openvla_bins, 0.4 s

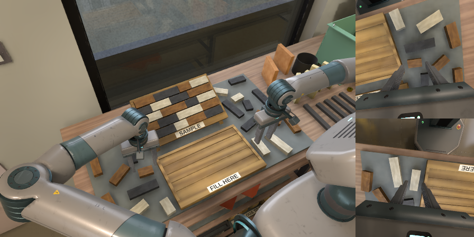R 348 79 1069, 2 64 77, -91 34 -26, 47. L -128 177 1000, 2 65 76, -94 27 -21, 73. Base. Camera 957, -2 -64 -77

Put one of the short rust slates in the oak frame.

129 130 130 128 128 128 93 128 129 131 128 128 128 145 128 128 128
